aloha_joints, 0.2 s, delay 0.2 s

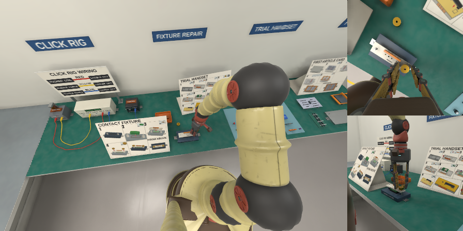R joints -14 7 43 110 0 20 -39, 425 98 78, -1 0 -100, 80 -60 0, 36. Torso joints 265. Base. Camera 42 203 939, 49 7 -87, 15 -99 0
[-0.243, 0.114, 0.756, 1.918, -0.003, 0.355, -0.687, 0.27, 0.265, 0.000, 0.000, 0.000]

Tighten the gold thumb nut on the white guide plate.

[-0.244, 0.116, 0.756, 1.914, 0.000, 0.362, -1.600, 0.27, 0.265, 0.000, 0.000, 0.000]
